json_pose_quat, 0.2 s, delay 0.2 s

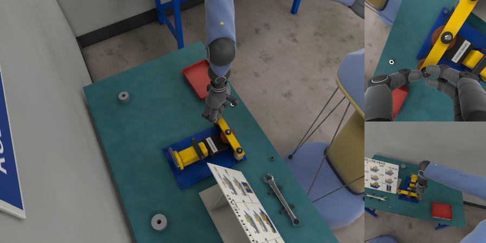R 626 -244 119, 0 0 -100, 87 50 0, 7, tips 0 -18 159, 15 11 160, -15 11 160. Base. Camera 909 352 1182, -11 -50 -86, -93 35 -8
{"arm": {"position": [0.626, -0.244, 0.119], "rotation": [0.000, 0.501, 0.865, 0.001], "gripper": 0.007, "thumb": [0.000, -0.018, 0.159], "index": [0.015, 0.011, 0.160], "middle": [-0.015, 0.011, 0.160]}, "base": [0.000, 0.000, 0.000]}

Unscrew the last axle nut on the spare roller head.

{"arm": {"position": [0.625, -0.245, 0.119], "rotation": [-0.001, 0.275, 0.961, 0.002], "gripper": 0.000, "thumb": [0.000, -0.012, 0.157], "index": [0.015, 0.007, 0.159], "middle": [-0.015, 0.007, 0.159]}}
